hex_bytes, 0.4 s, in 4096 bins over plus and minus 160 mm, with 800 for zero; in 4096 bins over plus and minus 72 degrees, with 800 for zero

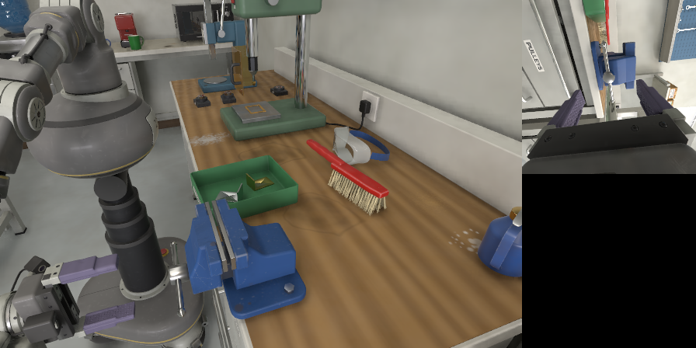R -236 398 318, 95 0 31, -2 -100 8, 94. Camera 444, -2 52 85, 100 3 0

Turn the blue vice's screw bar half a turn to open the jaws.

done
